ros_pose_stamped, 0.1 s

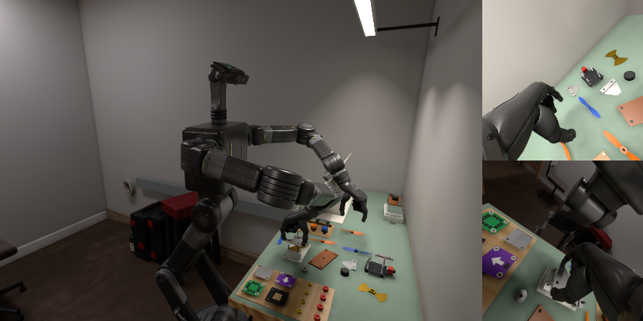R 323 -80 936, 0 0 -100, -98 18 0, 37, tips 14 10 124, 15 81 126, 6 44 67, -10 41 59, -22 41 54. L 530 103 983, 0 0 -100, -94 34 0, 44, tips 15 -6 124, 15 -87 126, 6 -44 74, -10 -40 66, -21 -39 59. Base. Camera 437 -945 1463, -34 91 -25, 94 35 0
right_pose: {position: {x: 0.3235, y: -0.0804, z: 0.9355}, orientation: {x: -0.642, y: 0.767, z: 0.002, w: 0.000}}
right_gripper: {position: 0.0374}
right_thumb: {thumb_x: 0.0144, thumb_y: 0.0101, thumb_z: 0.1241}
right_index: {index_x: 0.0146, index_y: 0.0812, index_z: 0.1256}
right_middle: {middle_x: 0.0059, middle_y: 0.0438, middle_z: 0.0667}
right_ring: {ring_x: -0.0104, ring_y: 0.0414, ring_z: 0.0593}
right_little: {little_x: -0.0217, little_y: 0.0411, little_z: 0.0536}
left_pose: {position: {x: 0.5299, y: 0.1032, z: 0.9832}, orientation: {x: -0.575, y: 0.818, z: 0.001, w: 0.000}}
left_gripper: {position: 0.0439}
left_thumb: {thumb_x: 0.0147, thumb_y: -0.0064, thumb_z: 0.1245}
left_index: {index_x: 0.0152, index_y: -0.0870, index_z: 0.1257}
left_middle: {middle_x: 0.0063, middle_y: -0.0435, middle_z: 0.0739}
left_ring: {ring_x: -0.0097, ring_y: -0.0400, ring_z: 0.0658}
left_little: {little_x: -0.0215, little_y: -0.0390, little_z: 0.0594}
base: {forward: 0.0000, left: 0.0000, turn_left: 0.000}

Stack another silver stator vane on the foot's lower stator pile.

right_pose: {position: {x: 0.3237, y: -0.0807, z: 0.9326}, orientation: {x: -0.645, y: 0.764, z: 0.002, w: 0.000}}
right_gripper: {position: 0.0224}
right_thumb: {thumb_x: 0.0144, thumb_y: 0.0159, thumb_z: 0.1238}
right_index: {index_x: 0.0157, index_y: 0.0762, index_z: 0.1253}
right_middle: {middle_x: 0.0059, middle_y: 0.0437, middle_z: 0.0671}
right_ring: {ring_x: -0.0106, ring_y: 0.0417, ring_z: 0.0592}
right_little: {little_x: -0.0211, little_y: 0.0406, little_z: 0.0538}
left_pose: {position: {x: 0.5299, y: 0.1033, z: 0.9832}, orientation: {x: -0.575, y: 0.818, z: 0.002, w: 0.000}}
left_gripper: {position: 0.0434}
left_thumb: {thumb_x: 0.0147, thumb_y: -0.0065, thumb_z: 0.1245}
left_index: {index_x: 0.0152, index_y: -0.0872, index_z: 0.1257}
left_middle: {middle_x: 0.0063, middle_y: -0.0435, middle_z: 0.0740}
left_ring: {ring_x: -0.0098, ring_y: -0.0402, ring_z: 0.0655}
left_little: {little_x: -0.0208, little_y: -0.0395, little_z: 0.0591}
